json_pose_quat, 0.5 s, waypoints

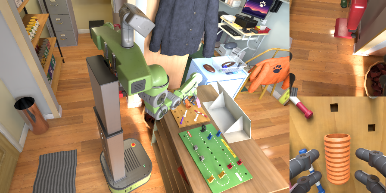R 574 -28 72, 0 0 -100, -96 26 0, 52, tips 18 -34 147, 18 34 147, -18 34 147, -18 -33 147. L 138 679 314, 8 49 -87, 99 -17 0, 126, tips 18 74 147, 18 -74 147, -18 -74 147, -18 74 147. Base. Camera -280 -704 1093, 38 61 -70, 88 -47 6
{"right": {"position": [0.574, -0.028, 0.072], "rotation": [0.002, 0.607, -0.795, -0.001], "gripper": 0.052, "thumb": [0.018, -0.034, 0.147], "index": [0.018, 0.034, 0.147], "middle": [-0.018, 0.034, 0.147], "ring": [-0.018, -0.033, 0.147]}, "left": {"position": [0.138, 0.679, 0.314], "rotation": [0.166, -0.740, -0.622, -0.196], "gripper": 0.126, "thumb": [0.018, 0.074, 0.147], "index": [0.018, -0.074, 0.147], "middle": [-0.018, -0.074, 0.147], "ring": [-0.018, 0.074, 0.147]}, "base": [0.000, 0.000, 0.000]}

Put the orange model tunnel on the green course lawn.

{"right": {"position": [0.574, -0.028, 0.048], "rotation": [0.004, 0.607, -0.795, 0.001], "middle": [-0.018, 0.033, 0.146], "ring": [-0.018, -0.034, 0.147]}, "left": {"position": [0.139, 0.678, 0.314]}}
